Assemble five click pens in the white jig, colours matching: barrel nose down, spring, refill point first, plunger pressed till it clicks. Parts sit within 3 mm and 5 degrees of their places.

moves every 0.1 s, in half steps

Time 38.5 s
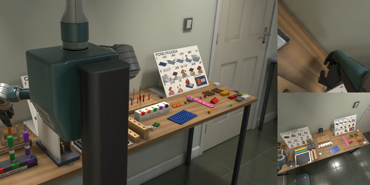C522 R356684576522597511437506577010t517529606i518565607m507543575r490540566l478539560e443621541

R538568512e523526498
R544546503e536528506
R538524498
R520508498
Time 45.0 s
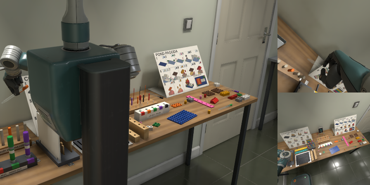C522 R372640570522597511437506577000t518535606i519555608m507545563r490543556l478542551e457614556

Rr500500501
Rm500500501r500499501l500499501
B500499500
B500495500
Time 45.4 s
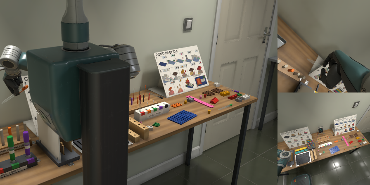C522 R372640570522597511437506577000t518535606i519556608m507545564r490542557l478541552e457614556

B500491500
B500486500
B500482500
B500478500
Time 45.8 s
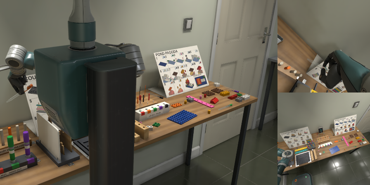C522 R377640574522597511437506577000t518535606i519556608m507545564r490542557l478541552e461614559

B500474501
B500471501
B500467501
B500464500
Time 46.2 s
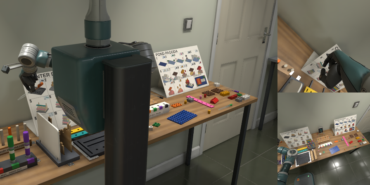C522 R387640582522597511437506577000t518535606i519556608m507545564r490542557l478541552e471614567

B500460500
B500457500
B500454501
B500452501
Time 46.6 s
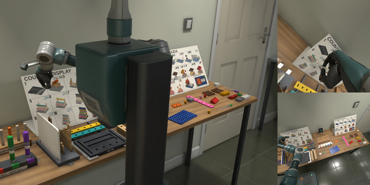C522 R402640594522597511437506577000t518535606i519556608m507545564r490542557l478541552e485614579

B500449501
B500447500
B500445500
B500444500
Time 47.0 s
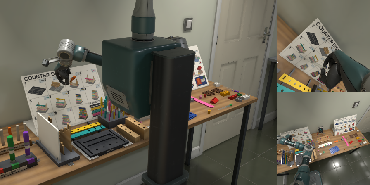C522 R420640609522597511437506577000t518535606i519556608m507545564r490542557l478541552e503614593

B500443501
B500442501
B500441501
B500440501
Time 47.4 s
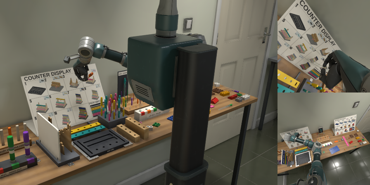C522 R440640625522597511436506577000t518535606i519556608m507545564r490542557l478541552e522614609

B500440501
B500441501
B500442501
B500442501
